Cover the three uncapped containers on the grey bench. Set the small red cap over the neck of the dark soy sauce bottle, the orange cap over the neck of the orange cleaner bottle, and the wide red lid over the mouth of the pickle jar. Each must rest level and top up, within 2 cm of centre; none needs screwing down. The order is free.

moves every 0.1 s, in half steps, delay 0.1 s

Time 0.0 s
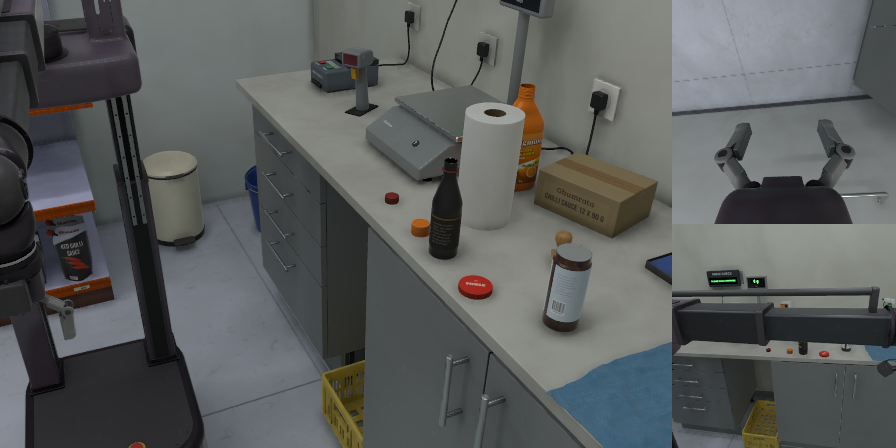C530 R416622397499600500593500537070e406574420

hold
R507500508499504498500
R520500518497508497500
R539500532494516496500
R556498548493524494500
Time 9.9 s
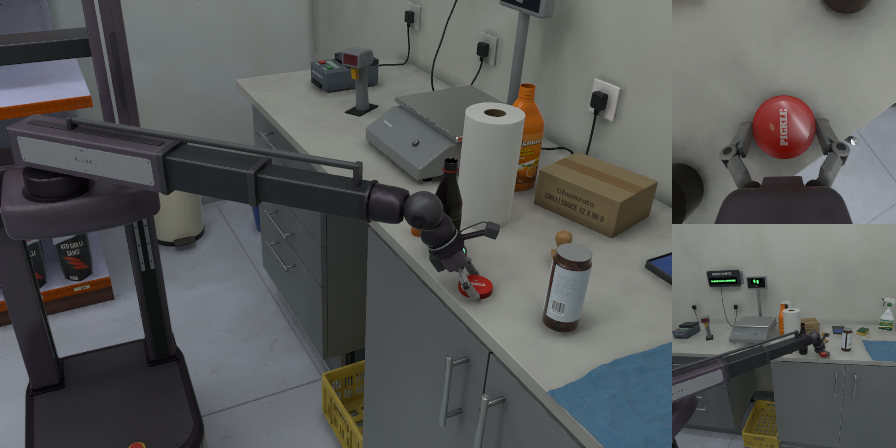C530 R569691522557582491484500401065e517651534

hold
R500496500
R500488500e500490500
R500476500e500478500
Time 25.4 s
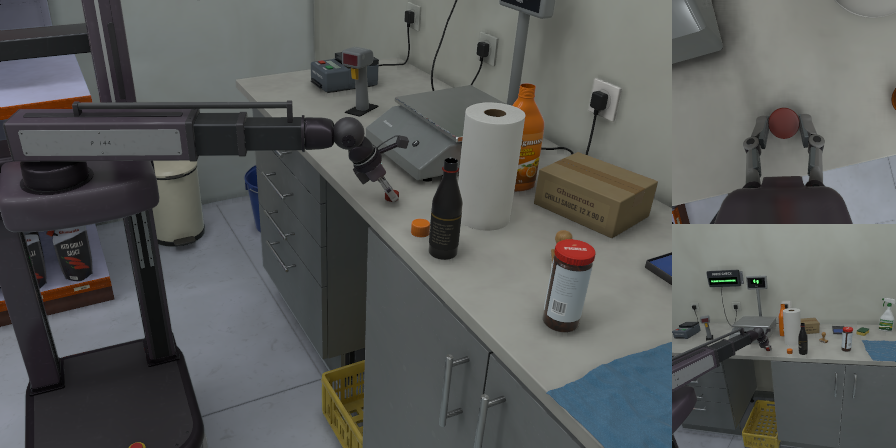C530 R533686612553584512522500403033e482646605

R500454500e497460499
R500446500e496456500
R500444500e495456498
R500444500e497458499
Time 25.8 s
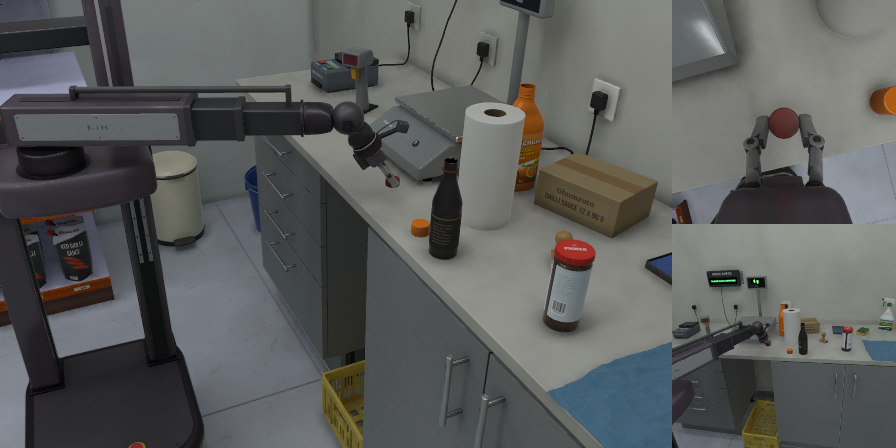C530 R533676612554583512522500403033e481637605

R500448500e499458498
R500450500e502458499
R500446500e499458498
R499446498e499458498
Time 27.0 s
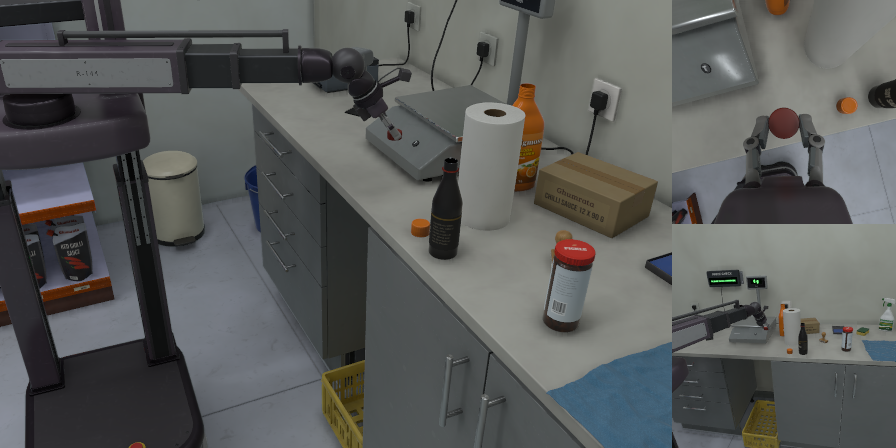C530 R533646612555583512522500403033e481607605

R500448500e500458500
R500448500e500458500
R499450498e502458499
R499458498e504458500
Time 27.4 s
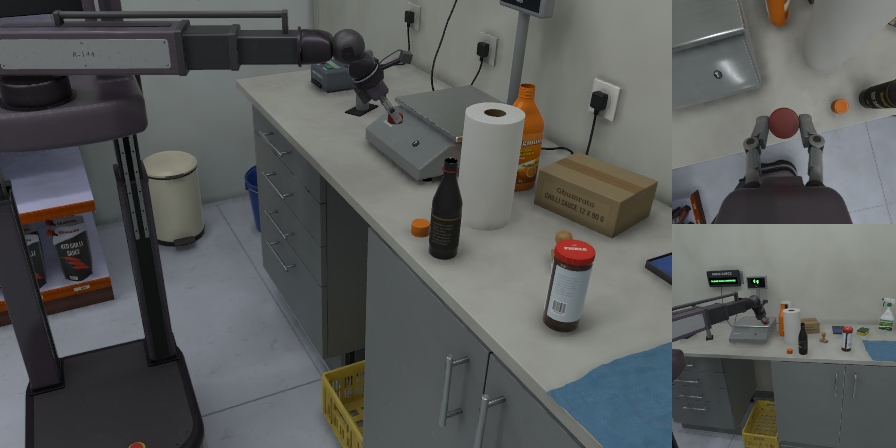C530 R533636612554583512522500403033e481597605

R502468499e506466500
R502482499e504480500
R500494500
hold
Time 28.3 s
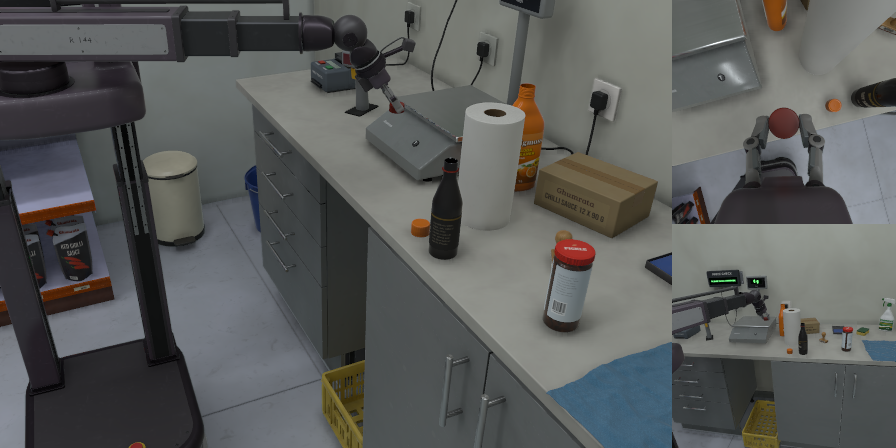C530 R534630610553584511521500402033e482590604

R527500418500512500500
R530498404500514500500
R532498398500516500500
R534500398500516500500
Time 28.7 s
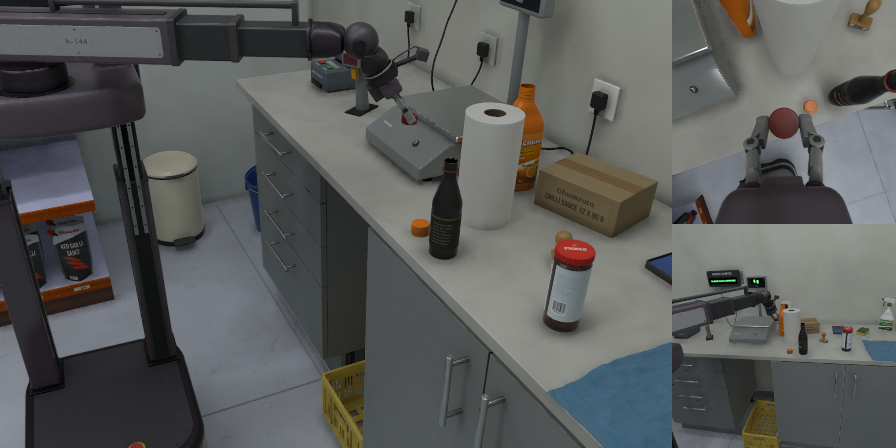C530 R540630591554584507512500401033e487589591

R534500398498514501500
R532500403497514499500
R528500411499512498500
R521500431500510500500
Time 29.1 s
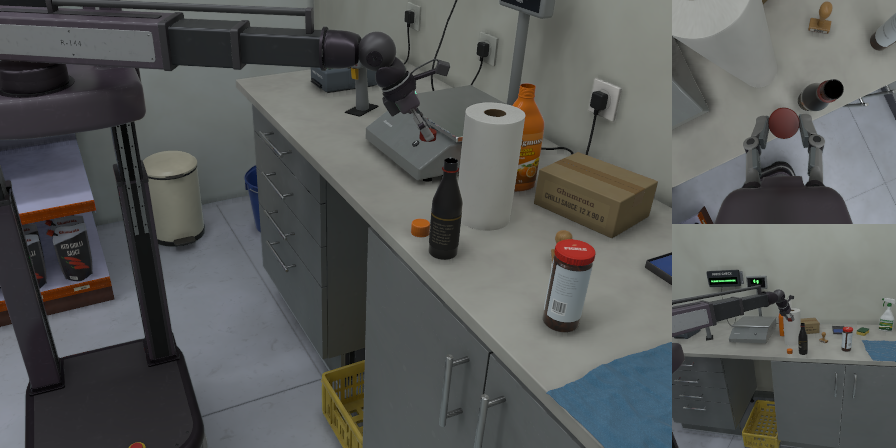C530 R547630569554584500501500400033e495589574

R514500455500506500500
R506498478
hold
hold
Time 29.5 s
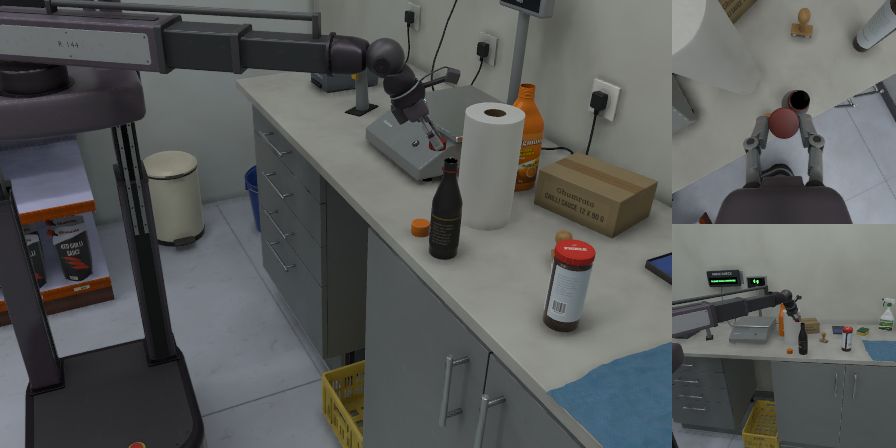C530 R550630560555584499497500400033e498590566

hold
R507500495
R513498490
R523500482
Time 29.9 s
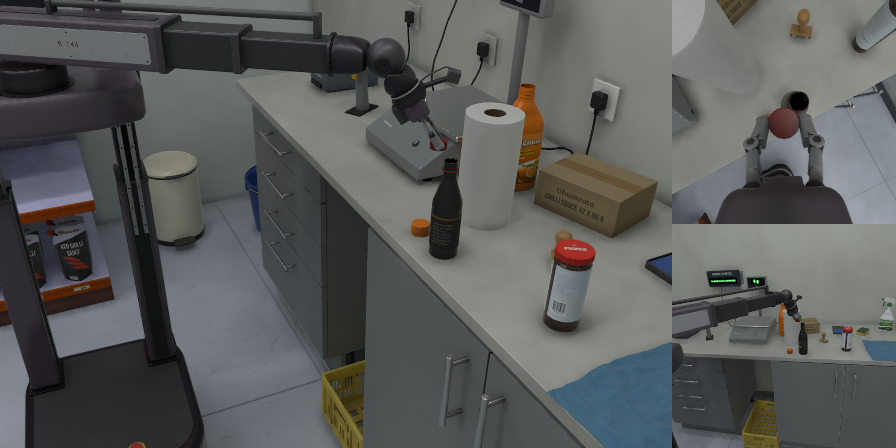C530 R551630560555584499497500400033e499590565

R527500476
R523500478
R516498485
R508498493
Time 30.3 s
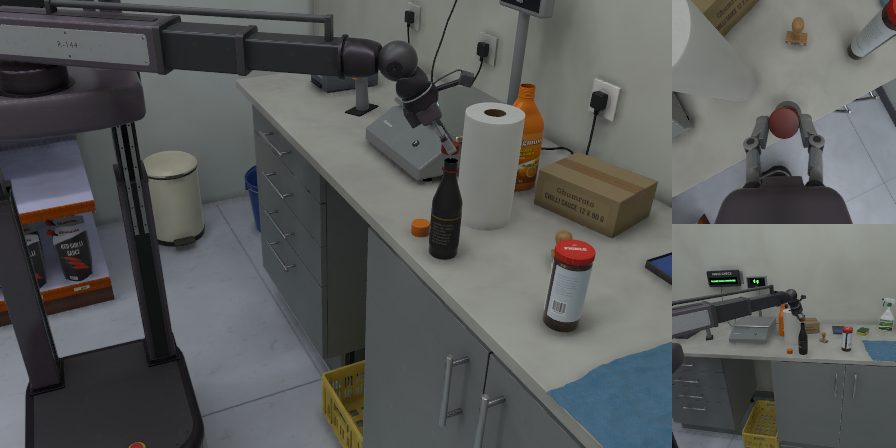C530 R556630555555584499497500400033e504590561

hold
hold
hold
R499500498
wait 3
R500504500
R500518500e501518502
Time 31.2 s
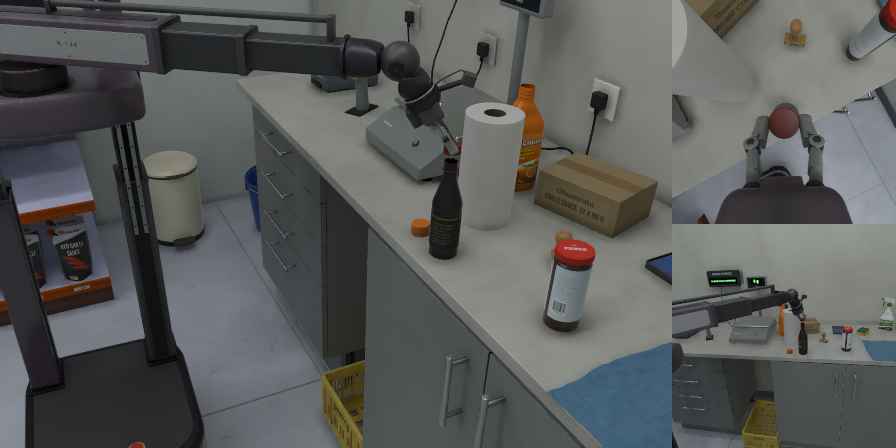C530 R556630555555584499497500400033e505589560

R500532500e501532502
R500536500e500536500
R500530500e500530500
hold
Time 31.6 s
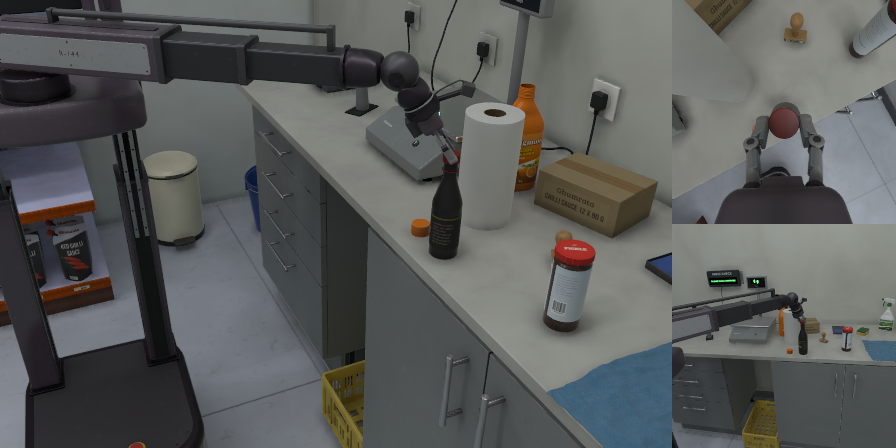C530 R556636555555584499497500400033e505595560

hold
hold
hold
hold
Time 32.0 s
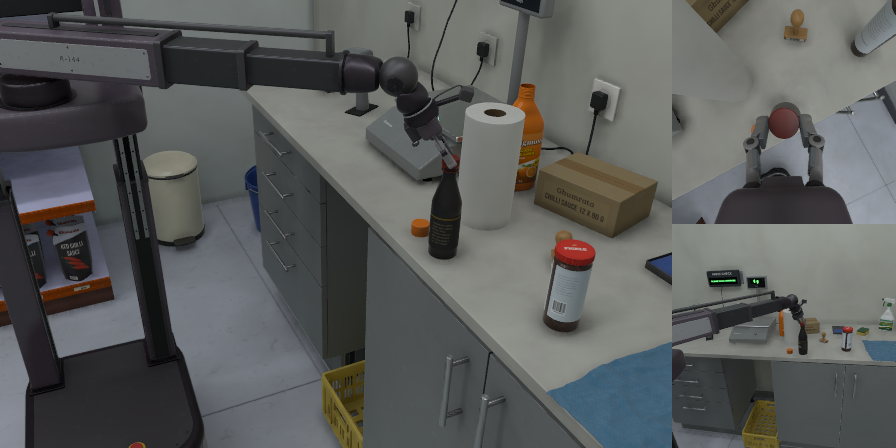C530 R556637555555583499497500400033e505597560

R502502499501500502522
hold
hold
hold
hold
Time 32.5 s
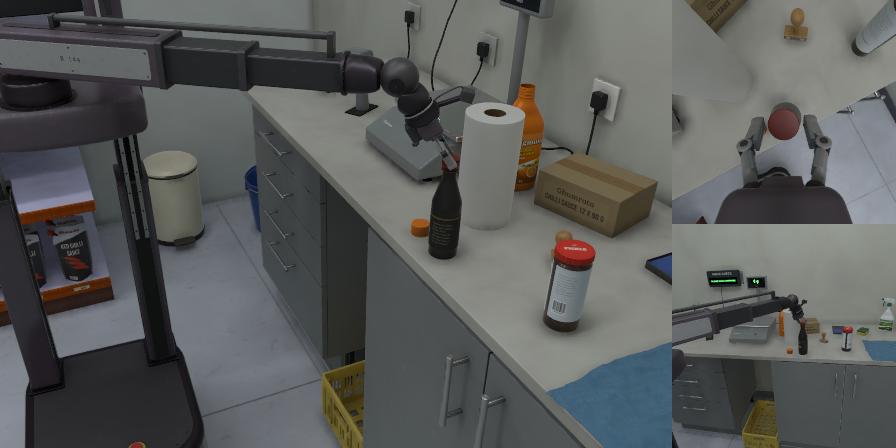C530 R556638555554584499497500400049e505597560

hold
hold
hold
R494492500499500492500
R489484500498502484500
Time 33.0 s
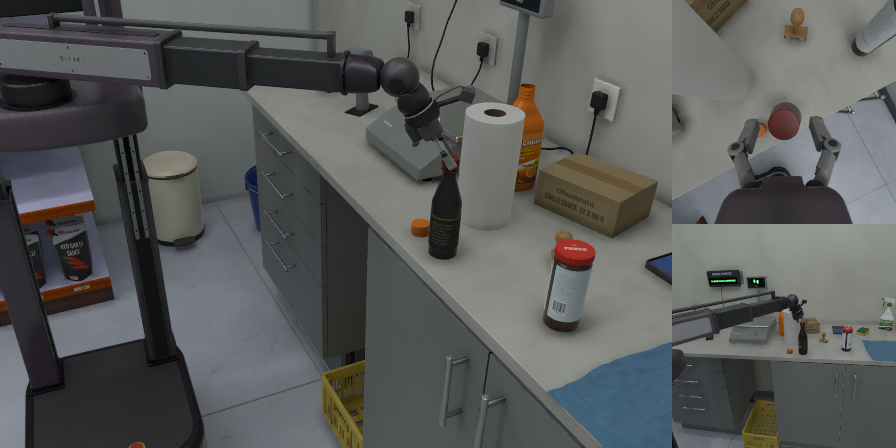C530 R556638555555583499497500400055e505597560

R485480500499502481500
R487480499501500480500
R491484499500500485500
R494490502498500490507
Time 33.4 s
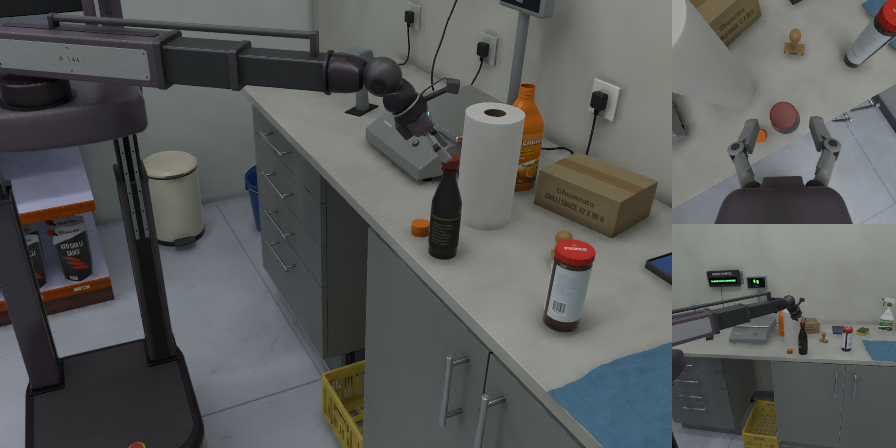C530 R553633555566575498497500400055e497597561

R493494514500498496500
R487498527501496497500
R479500543500494500500
R472500559500494500500
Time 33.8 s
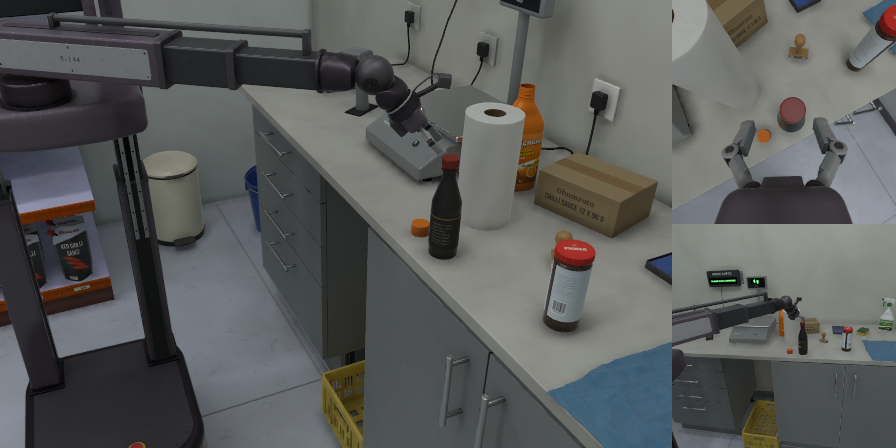C530 R551632559568573499499500400062e494597563

R470498564500494500500
R472498563499492498500
R478500548500494500500
R485500532500496500500
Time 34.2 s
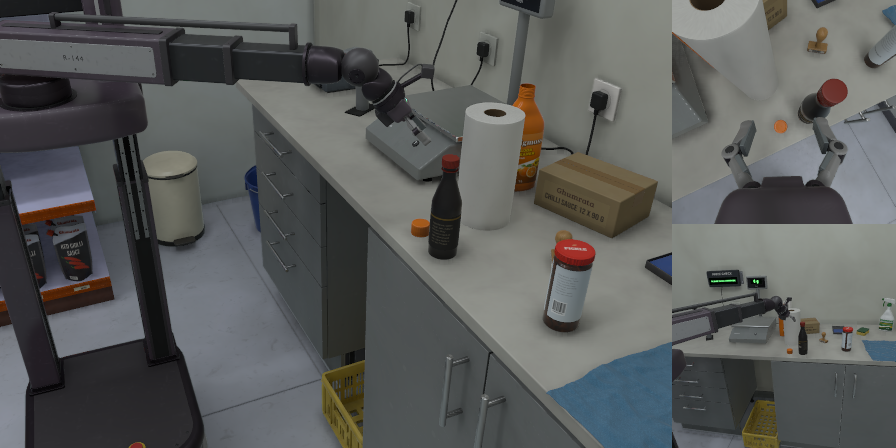C530 R545632573569573502504500400062e487597574

R493500516
hold
hold
R499500498
hold
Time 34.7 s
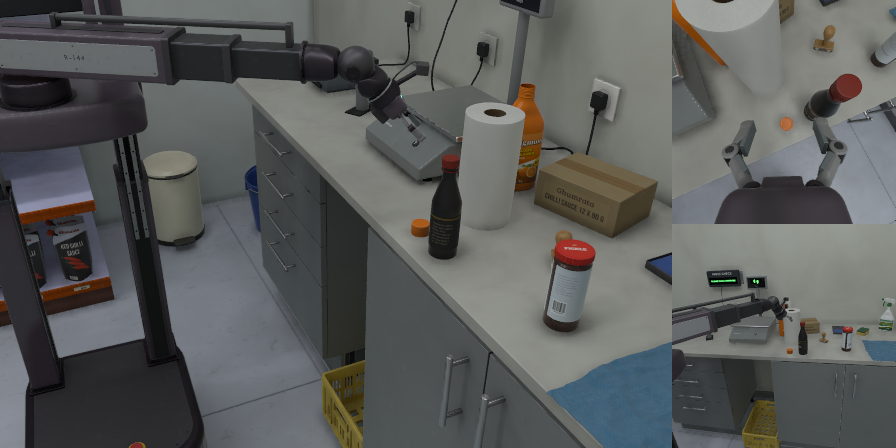C530 R543632576569573503505500400062e485597577

hold
R499500498
hold
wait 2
R500506500
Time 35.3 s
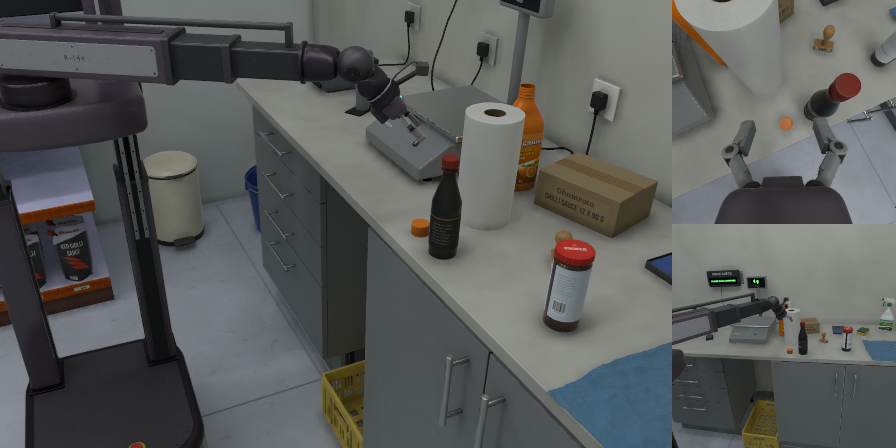C530 R543632575569573503505500400062e485597577

R500516500e499516498
R500526500e499526498
R500536500e501536497
R500546500e502542499
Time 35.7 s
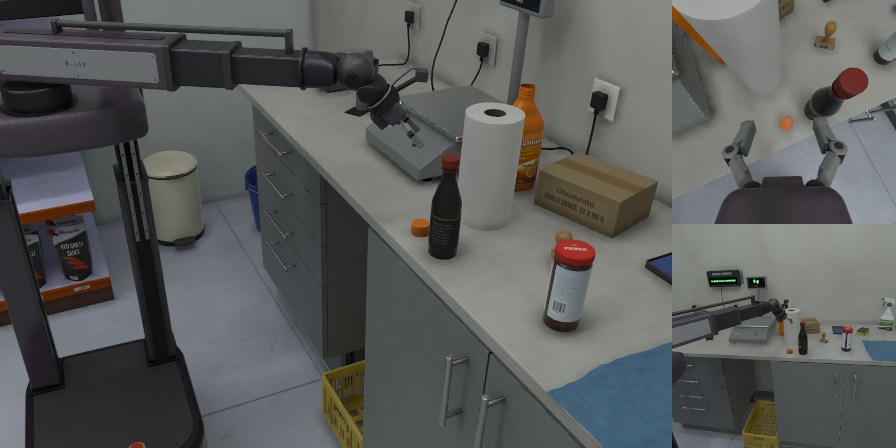C530 R543636575569573503505500400062e485600577

R500554500e506544498
R500556500e506544498
R500554500501500497500e504542498
R500550500e502542499
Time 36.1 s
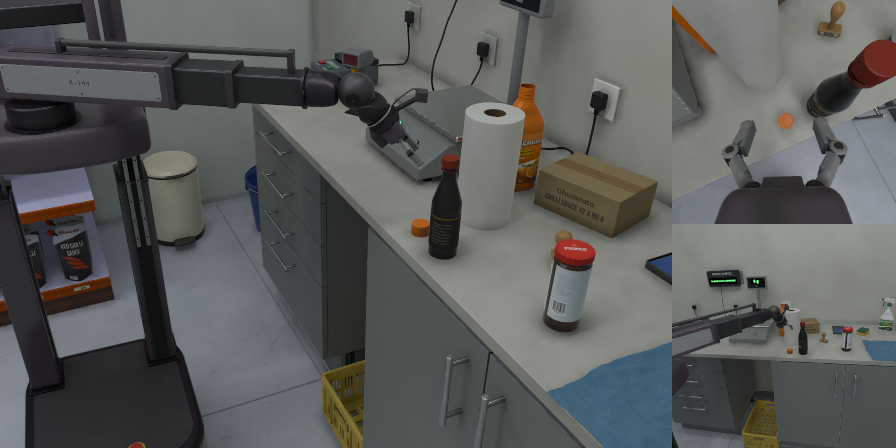C530 R543647575567574503505500400062e485610577

R500550500e500542500
R500552500e502542499
R500552500e502542499
R499550498e502542499
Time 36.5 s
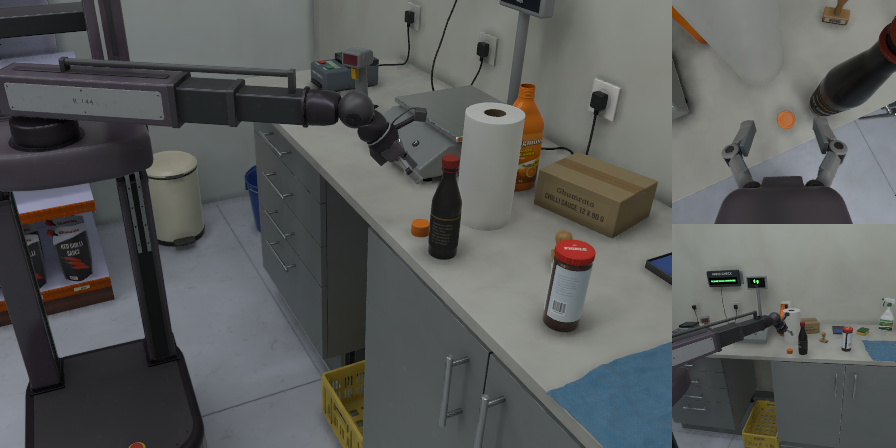C530 R543657576567574503505500400062e485620577

R499552498e502542499
R500550500e502542499
R500550500e502542499
R500552500e502542499
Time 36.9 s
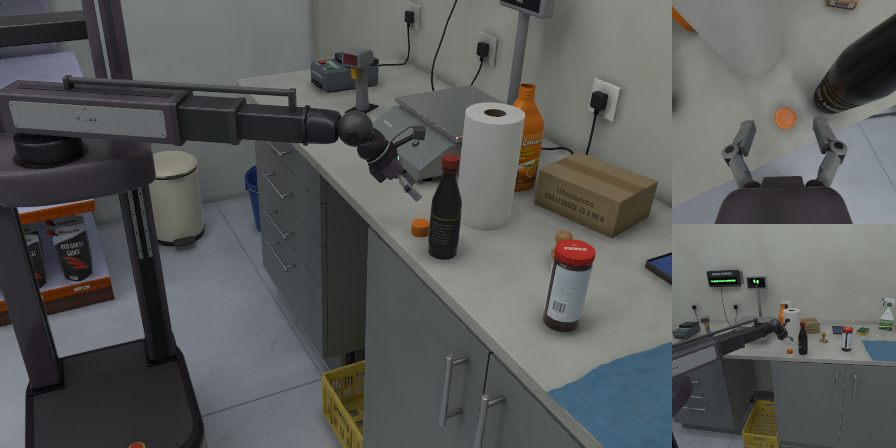C530 R543667575568574503505500400062e485630577

R500552500e502542499
R500550500e502542499
R500548500e500542500
R500542500e497542499
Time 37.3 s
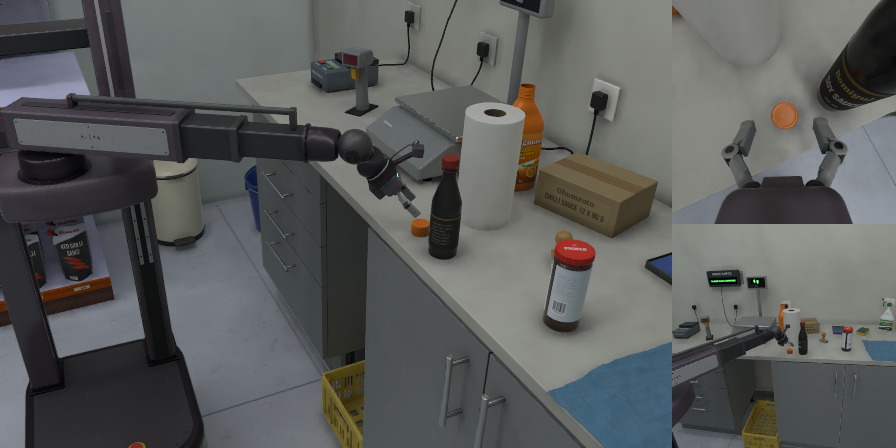C530 R543677576568574503505500400062e485640577

R500532500e497536499
R499516498e499518498
hold
R500498500
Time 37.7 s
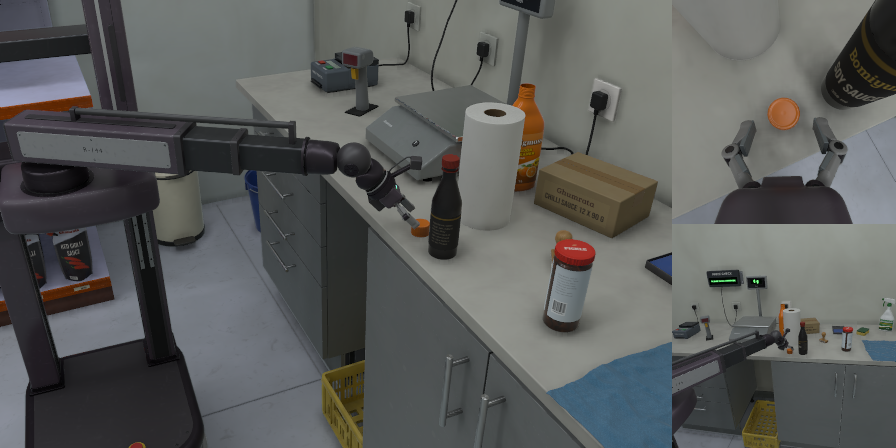C530 R543683575569572503505500400062e484647577

hold
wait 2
R502508499500500506500
R504516500499500513500
R511520500499500518500
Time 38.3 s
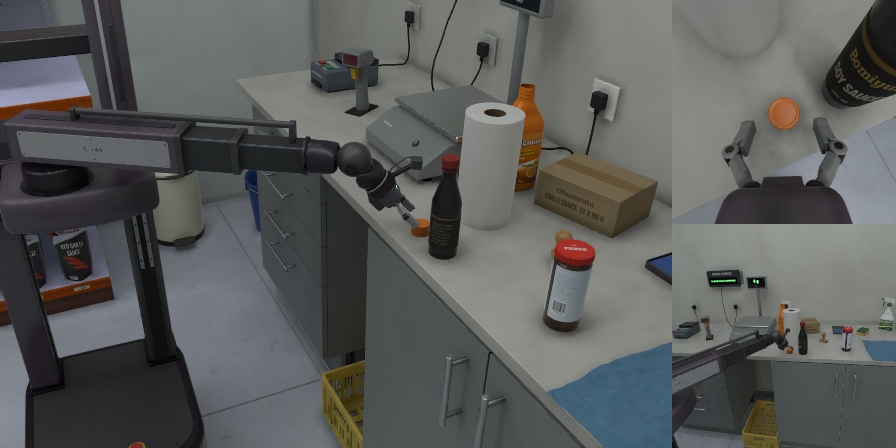C530 R543683575567574504505500400062e485647577

R513520501499500518500
R512516502500500515500
R510512503500500511500
R506506500500500506500
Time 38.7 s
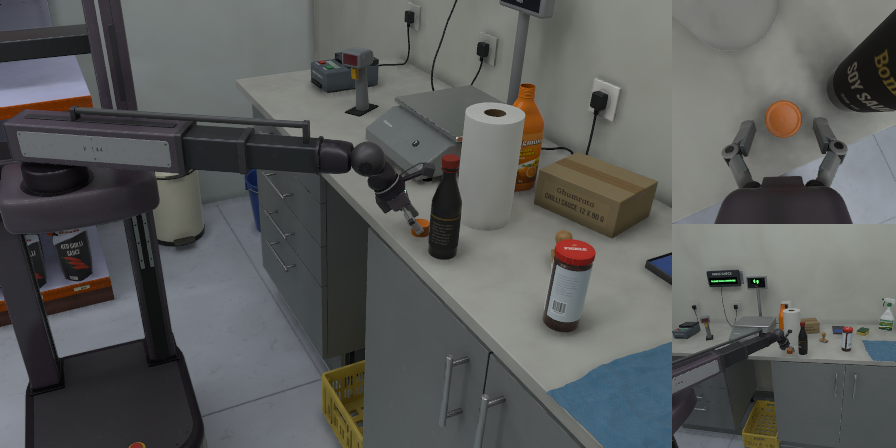C530 R546687576558582503505500400062e492647577

R504504498500500504500
R500500500
hold
hold
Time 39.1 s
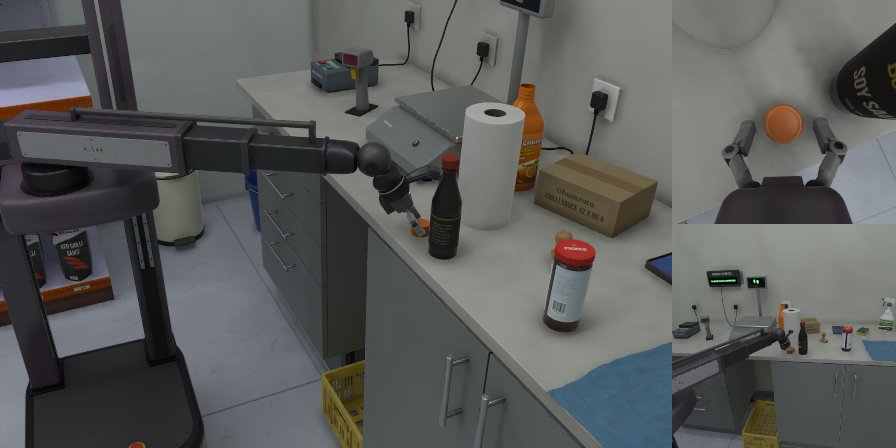C530 R547688576554584503505500400062e495647577

R500500500500500500475
hold
hold
hold
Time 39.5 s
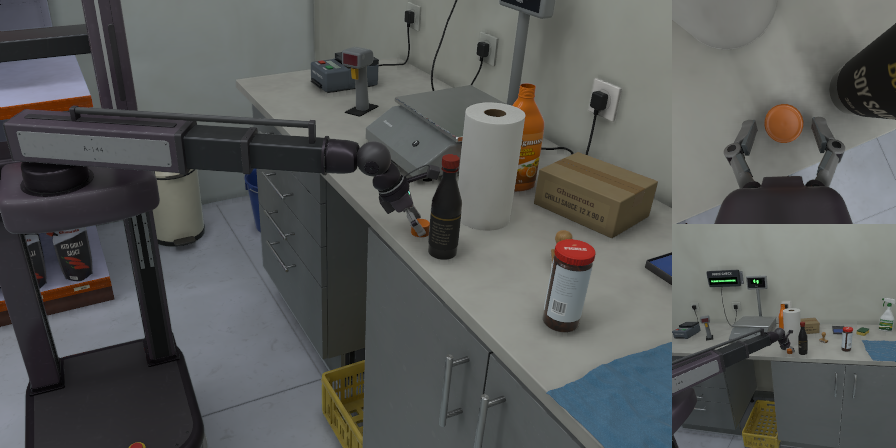C530 R546688576554584503505500400056e495647577

hold
hold
hold
R502500499500500500494
hold
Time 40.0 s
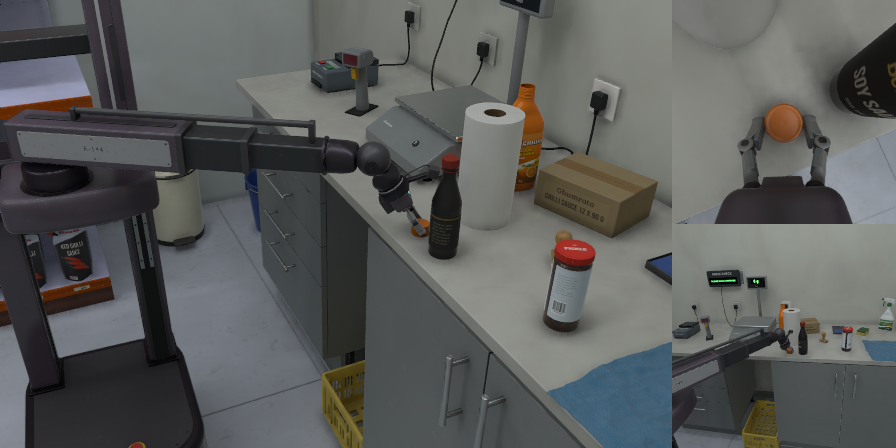C530 R546688576555584503505500400041e495647577

hold
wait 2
R500498500
R500492500
R500484500e500484500
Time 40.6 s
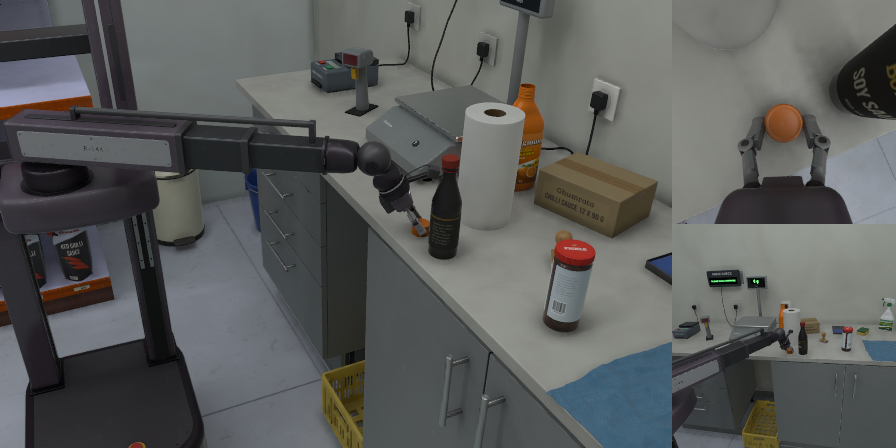C530 R547688576554584503505500400041e495647577

R500474500e499476498
R500466500e499468498
R500458500e499462498
R500452500e497458499
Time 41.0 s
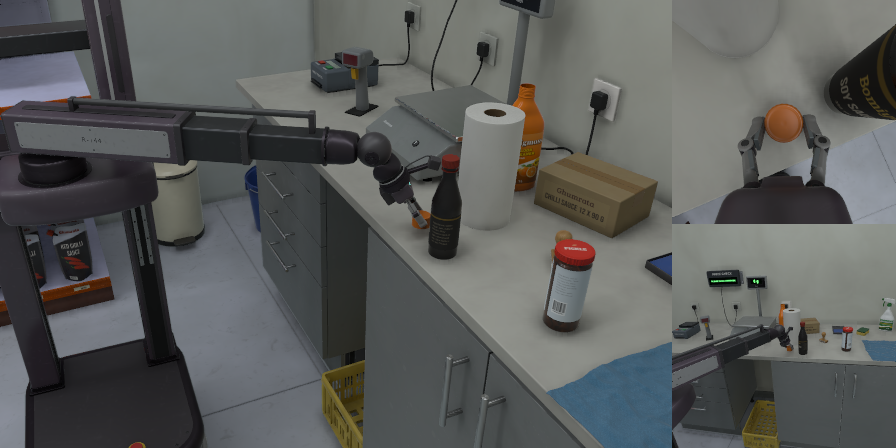C530 R547682576555584503505500400041e495642577

R500446500e493456499
R500444500e493456499
R500446500e496458500
R500446500e497458499
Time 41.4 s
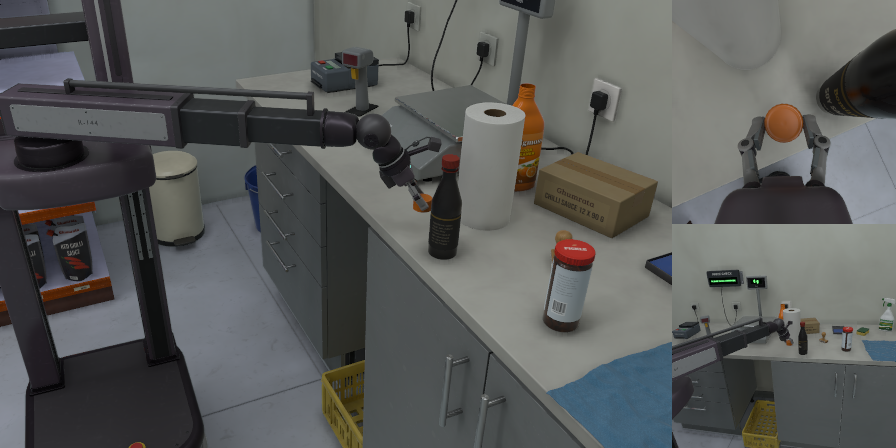C530 R547671576556583503505500400041e494632577

R500446500e497458499
R499448498e499458498
R499448498e499458498
R500448500e500458500
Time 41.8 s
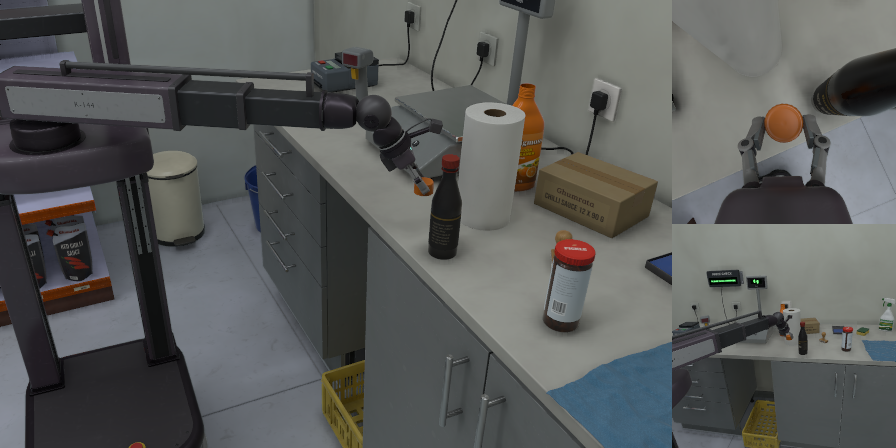C530 R546661576556583503505500400041e494622577

R500448500e500458500
R500448500e500458500
R500448500e499458498
R500448500e500458500
